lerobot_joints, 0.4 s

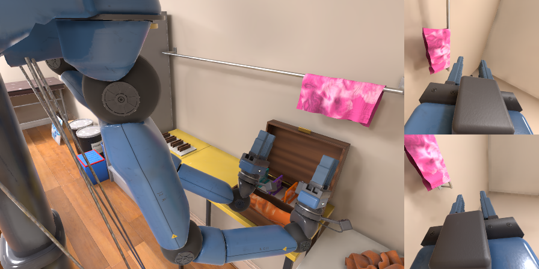R joints 24 6 77 -14 72 -60, 540 -366 363, 48 4 88, -88 -7 48, 39. L joints -51 33 38 24 90 39, 522 -176 367, 51 3 86, -86 -7 51, 39. Torso joints 795. Base. Camera -39 -568 693, 55 71 -44, 79 -61 1
{"right_j1.pos": 24.2, "right_j2.pos": 6.4, "right_j3.pos": 76.8, "right_j4.pos": -14.1, "right_j5.pos": 72.0, "right_j6.pos": -59.6, "right_grip.pos": 42, "left_j1.pos": -50.5, "left_j2.pos": 33.2, "left_j3.pos": 37.5, "left_j4.pos": 24.4, "left_j5.pos": 90.2, "left_j6.pos": 39.3, "left_grip.pos": 41, "t1.pos": 794.7, "forward.pos": 0.0, "left.pos": 0.0, "turn_left.pos": 0.0}

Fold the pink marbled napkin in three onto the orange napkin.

{"right_j1.pos": 24.3, "right_j2.pos": 6.6, "right_j3.pos": 76.4, "right_j4.pos": -14.2, "right_j5.pos": 72.8, "right_j6.pos": -59.4, "right_grip.pos": 42, "left_j1.pos": -50.5, "left_j2.pos": 34.4, "left_j3.pos": 35.1, "left_j4.pos": 24.3, "left_j5.pos": 92.2, "left_j6.pos": 39.1, "left_grip.pos": 41, "t1.pos": 794.7, "forward.pos": 0.1, "left.pos": 0.0, "turn_left.pos": 0.0}
